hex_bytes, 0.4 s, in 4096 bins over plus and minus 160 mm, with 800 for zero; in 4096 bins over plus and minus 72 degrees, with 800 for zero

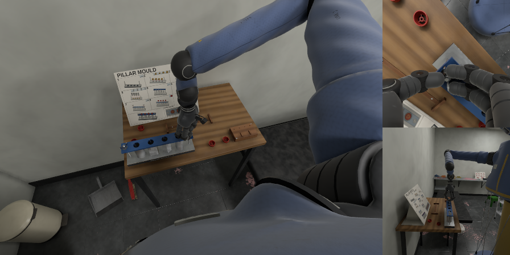R -12 662 456, 1 100 3, -56 2 -83, 3, tips 0 -14 159, 15 8 159, -15 14 161. Head -22 53. Camera 784, 0 81 59, 100 0 0

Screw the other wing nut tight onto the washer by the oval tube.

7FF8007E58048076C4F3080071288980088783F80090D883800800
